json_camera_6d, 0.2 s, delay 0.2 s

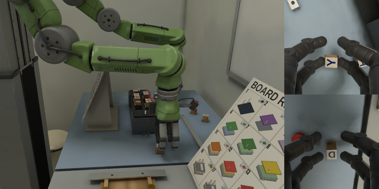R 73 148 733, 0 93 36, 10 36 -93, 27, tips 18 -21 146, 18 21 146, -18 21 147, -18 -22 146. L 122 -3 1072, -13 99 0, -95 -12 30, 15, tips 19 16 147, 18 -15 147, -18 -17 147, -18 17 147. Base. Camera 434, 2 -93 -36
{"right": {"position": [0.073, 0.148, 0.733], "rotation": [0.995, -0.039, 0.096, 0.103, 0.357, -0.928], "gripper": 0.027, "thumb": [0.018, -0.021, 0.146], "index": [0.018, 0.021, 0.146], "middle": [-0.018, 0.021, 0.147], "ring": [-0.018, -0.022, 0.146]}, "left": {"position": [0.122, -0.003, 1.072], "rotation": [-0.295, -0.040, -0.955, -0.947, -0.120, 0.298], "gripper": 0.015, "thumb": [0.019, 0.016, 0.147], "index": [0.018, -0.015, 0.147], "middle": [-0.018, -0.017, 0.147], "ring": [-0.018, 0.017, 0.147]}, "base": [0.000, 0.000, 0.000]}

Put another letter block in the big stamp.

{"right": {"position": [0.098, 0.117, 0.725], "rotation": [0.909, 0.170, -0.380, -0.415, 0.317, -0.853], "gripper": 0.027, "thumb": [0.018, -0.021, 0.146], "index": [0.018, 0.021, 0.146], "middle": [-0.018, 0.021, 0.147], "ring": [-0.018, -0.022, 0.146]}, "left": {"position": [0.083, -0.054, 0.994], "rotation": [-0.163, -0.025, -0.986, -0.986, -0.031, 0.163], "gripper": 0.015, "thumb": [0.019, 0.015, 0.147], "index": [0.018, -0.015, 0.147], "middle": [-0.018, -0.014, 0.147], "ring": [-0.018, 0.014, 0.147]}, "base": [0.000, 0.000, 0.000]}
